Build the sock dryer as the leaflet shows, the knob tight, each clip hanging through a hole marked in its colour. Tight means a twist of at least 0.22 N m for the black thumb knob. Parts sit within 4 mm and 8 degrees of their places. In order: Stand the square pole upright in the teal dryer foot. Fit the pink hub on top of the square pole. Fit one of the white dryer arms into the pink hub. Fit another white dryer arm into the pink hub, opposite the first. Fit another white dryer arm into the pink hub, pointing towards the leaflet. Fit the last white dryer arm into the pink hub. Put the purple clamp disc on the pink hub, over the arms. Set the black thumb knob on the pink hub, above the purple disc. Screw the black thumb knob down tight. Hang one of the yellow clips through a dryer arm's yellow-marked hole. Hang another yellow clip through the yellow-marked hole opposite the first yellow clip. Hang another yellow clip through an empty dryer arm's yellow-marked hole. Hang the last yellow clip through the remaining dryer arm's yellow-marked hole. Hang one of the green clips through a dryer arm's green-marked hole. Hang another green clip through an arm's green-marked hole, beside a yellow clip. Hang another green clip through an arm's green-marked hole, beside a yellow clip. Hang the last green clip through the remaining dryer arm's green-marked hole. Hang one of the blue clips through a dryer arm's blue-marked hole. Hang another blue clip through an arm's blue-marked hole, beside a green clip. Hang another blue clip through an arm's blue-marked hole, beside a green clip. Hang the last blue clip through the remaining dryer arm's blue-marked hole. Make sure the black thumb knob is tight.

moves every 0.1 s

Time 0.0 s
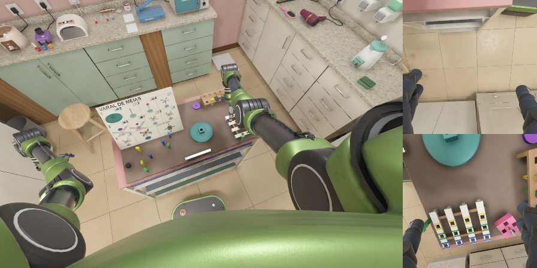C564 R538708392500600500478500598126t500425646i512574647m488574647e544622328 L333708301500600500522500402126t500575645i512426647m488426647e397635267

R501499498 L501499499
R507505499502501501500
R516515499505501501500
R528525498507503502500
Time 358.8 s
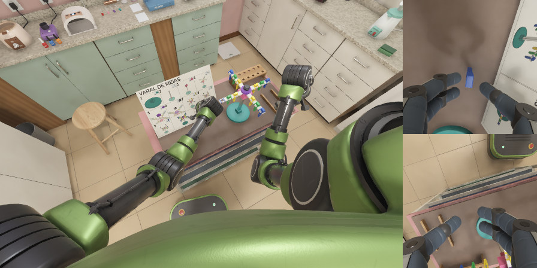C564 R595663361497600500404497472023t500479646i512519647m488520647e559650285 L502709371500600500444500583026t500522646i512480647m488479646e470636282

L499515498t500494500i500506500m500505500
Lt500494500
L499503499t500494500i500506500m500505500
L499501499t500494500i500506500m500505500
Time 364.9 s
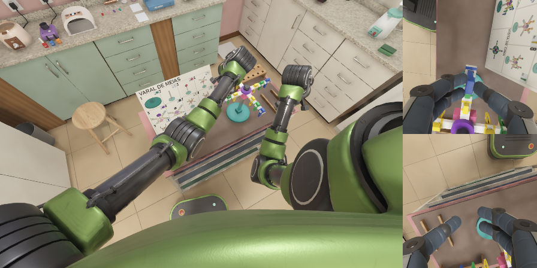C564 R595663361497600500404497472023t500479646i512519647m488520647e559650285 L526659384499600495452504587007t500512646i512489647m488487646e487611299

hold
hold
hold
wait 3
L499507499
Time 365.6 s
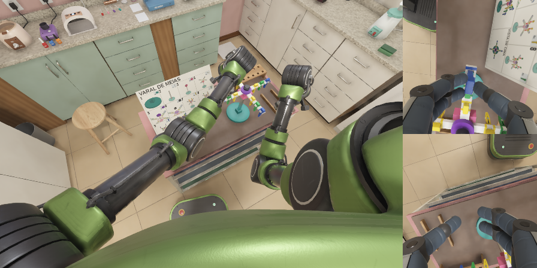C564 R595663361497600500404497472023t500479646i512519647m488520647e559650285 L526659384499600495452504587007t500512646i512489647m488487646e487611299

L499515500
L498522500499500500500
L498524501
L498523501500501500500
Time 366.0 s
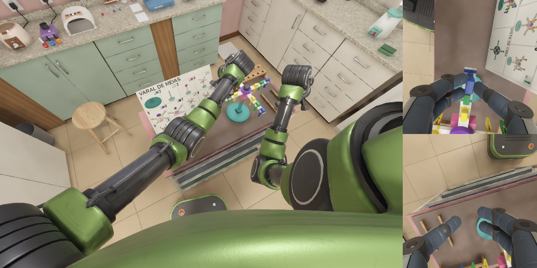C564 R595663361497600500404497472023t500479646i512519647m488520647e559650285 L526665384499600495452504587007t500512646i512489647m488487646e487610299

L498520500t500494498i500506497m500505498
L498513498t500498499i500502499m500502499
L498506498t500501500i500499500m500499500
Lt500502500i500498500m500498500
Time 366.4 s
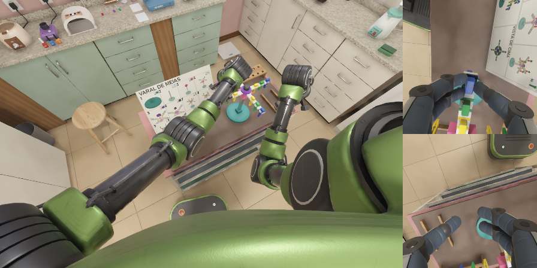C564 R595663361497600500404497472023t500479646i512519647m488520647e559650285 L526671385499600495452504588009t500513646i512488647m488486646e487610299

L498496499t500501500i500499500m500499500
L496487499499499499500t500501500i500499500m500498500
L489478501498498498500t500507500i500493500m500494500
L473477505494495497500t500515500i500485500m500485500
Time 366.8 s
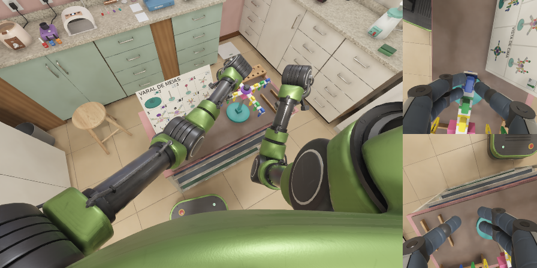C564 R595663361497600500404497472023t500479646i512519647m488520647e558650285 L525668385500600494452505587014t500516646i512486647m488483646e486611300

L455481509491492495500m500489500
L441491512488489494500
L436499512487487494500
L440505511488488494500
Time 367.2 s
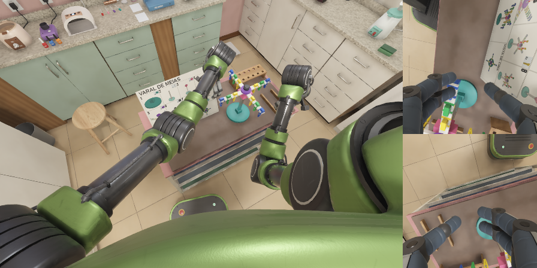C564 R595663361497600500404497472023t500479646i512519647m488520647e559650285 L510664388507598484444517581039t500529646i512472647m488473646e478610305

L450506508490490495500
L467504505494493497500
L482501501
hold
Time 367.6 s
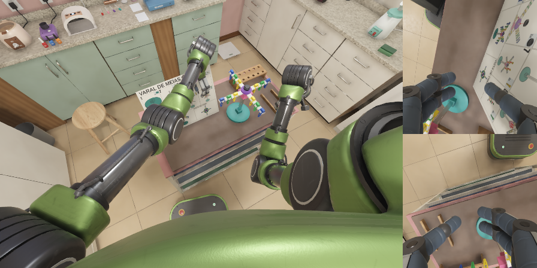C564 R596663361497600500404497472023t500479646i512519647m488520647e559650284 L498666391513596476437527573040t500529646i512472647m488473646e471607309

hold
L499500498500500500500
hold
hold
